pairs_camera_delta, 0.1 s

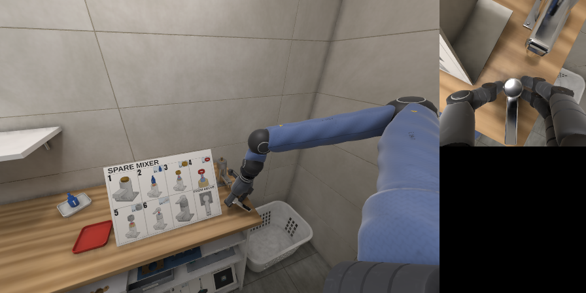R 72 259 759, -20 74 65, 73 -33 60, 31, tips 0 -29 175, 15 24 177, -15 25 177. Base. Camera 616, 0 -88 -48

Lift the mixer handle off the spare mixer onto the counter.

position x=+0 y=+2 z=+1 rotation rx=-0.1 ry=-0.1 rz=+0.1 grip=-15 thumb thumb_x=+0 thumb_y=+25 thumb_z=-9 index index_x=+0 index_y=-19 index_z=-7 middle middle_x=+0 middle_y=-20 middle_z=-7 | base forward=+0 left=+0 turn_left=+0.0
